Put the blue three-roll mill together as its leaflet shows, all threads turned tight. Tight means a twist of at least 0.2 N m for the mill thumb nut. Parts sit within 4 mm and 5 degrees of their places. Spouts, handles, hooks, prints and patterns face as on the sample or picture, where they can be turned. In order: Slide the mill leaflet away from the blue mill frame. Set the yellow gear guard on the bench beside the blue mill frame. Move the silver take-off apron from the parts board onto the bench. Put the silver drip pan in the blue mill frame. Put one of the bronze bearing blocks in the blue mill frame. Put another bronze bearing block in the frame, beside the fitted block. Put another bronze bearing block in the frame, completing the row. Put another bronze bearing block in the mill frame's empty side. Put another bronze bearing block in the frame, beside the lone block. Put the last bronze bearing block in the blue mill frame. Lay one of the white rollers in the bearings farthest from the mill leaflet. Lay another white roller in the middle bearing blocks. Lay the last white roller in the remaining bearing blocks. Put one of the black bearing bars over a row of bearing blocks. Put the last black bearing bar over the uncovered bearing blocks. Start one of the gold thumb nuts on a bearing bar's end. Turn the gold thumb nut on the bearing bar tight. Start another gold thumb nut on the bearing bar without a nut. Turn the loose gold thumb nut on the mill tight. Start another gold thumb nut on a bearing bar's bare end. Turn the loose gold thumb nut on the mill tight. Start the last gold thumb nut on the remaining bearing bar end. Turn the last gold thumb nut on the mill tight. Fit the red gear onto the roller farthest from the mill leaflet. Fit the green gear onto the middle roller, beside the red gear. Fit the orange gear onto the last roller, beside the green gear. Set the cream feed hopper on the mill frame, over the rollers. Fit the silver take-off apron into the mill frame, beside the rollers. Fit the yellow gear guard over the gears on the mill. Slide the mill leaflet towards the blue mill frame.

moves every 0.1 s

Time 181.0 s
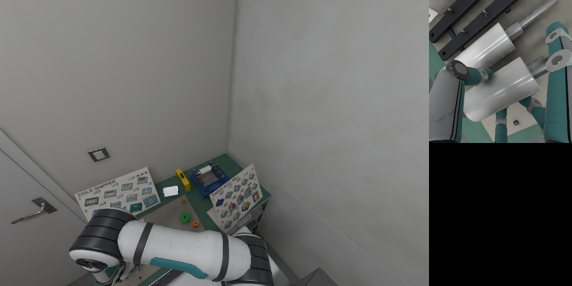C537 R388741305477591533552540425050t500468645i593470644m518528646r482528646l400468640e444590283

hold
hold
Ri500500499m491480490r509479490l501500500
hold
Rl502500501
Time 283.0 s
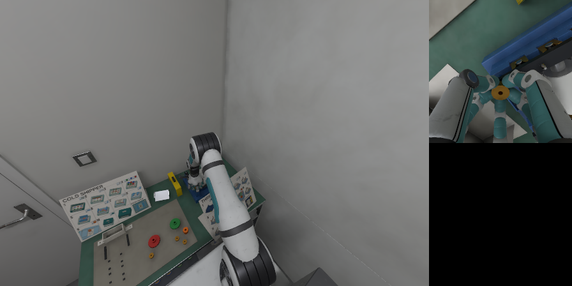C537 R468722409500600500585500553019t500483645i517495645m510514646r489514646l483495646e494581350

R500500499500552501500
R500500498500552501500
R500500498500552500500
R500500499499552500500
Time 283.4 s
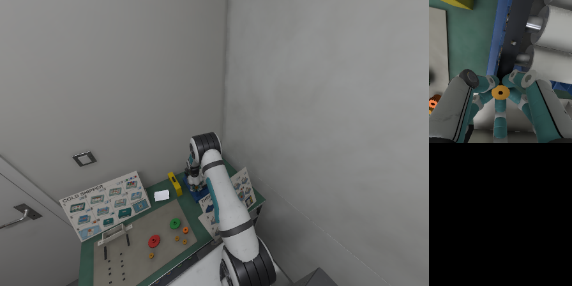C537 R468722409500600501597500476019t500483645i517494646m511514646r490514646l483495646e494581350

R500500499500552501500
R500500498500551500500t501510495i486503492m491489492r509490493l515502492
R500500498500534500500t500504498i494501497m496495497r504496497l506501497
R500500499500513500500t500500499i500501500m500501500r499500500l499500500
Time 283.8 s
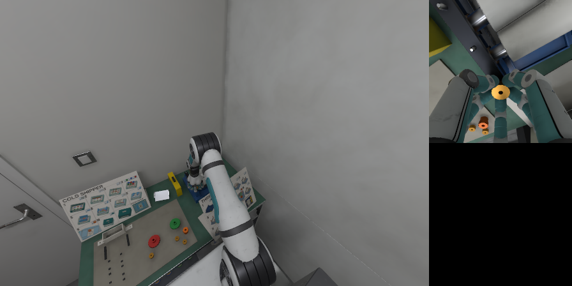C537 R468722409500600500560500420019t500482646i518494646m511514646r490515646l483495646e494581350

Rt500499500i500501500r499501500
Ri500501500m500501500
Rt500499500i500500499r499501500l499499500
Rt500498500i502499500m500502500r498502500l498499500
Rt500494500i505498500m502505500r496504500l494497500
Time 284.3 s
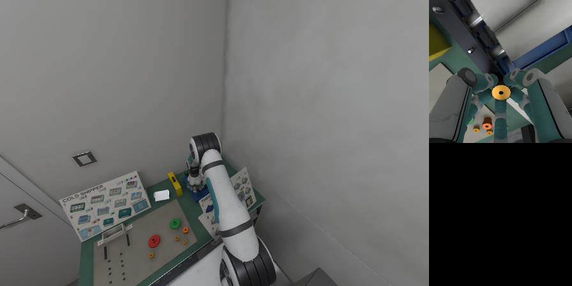C537 R468723409500600500558500419025t500480646i520493646m513516646r488517646l480494646e494581350

Ri506498500m503506499
Ri504499500m503504500r497503500
Rt500498501l498499501
R501497499m500501501
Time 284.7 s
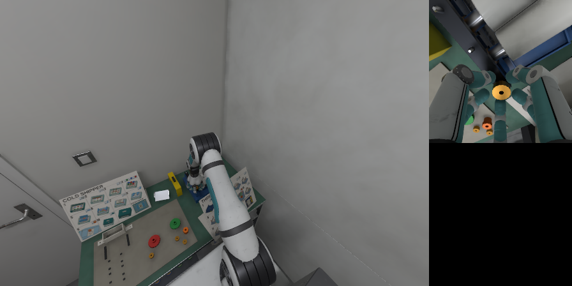C537 R468722409500600500558500419035t500475646i525492646m516521646r485520646l475492646e494581350

R501496500500499500500
R501497500499483500500
R501499499500462500500
R501499499500451501500
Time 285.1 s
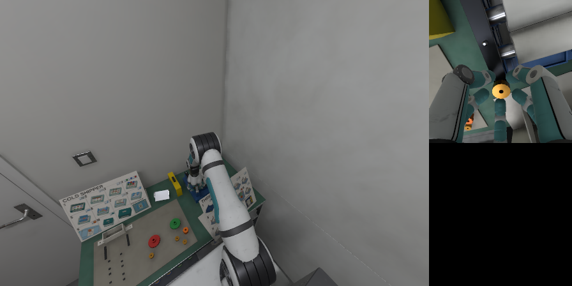C537 R468722409500600500585500447036t500474647i525492646m515521647r485520646l475492647e494580350

R500499499500449501500
R501499500500449500500
R501499499500448500500
R501499499500448500500
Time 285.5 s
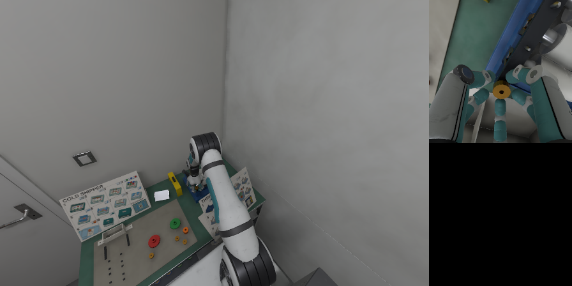C537 R468722409500600499597500523036t500474647i525492646m515521647r485520646l475492647e494580350

R501499500501448500500
R501499500500448501500
R501499499500449501500
R501500499500449500500
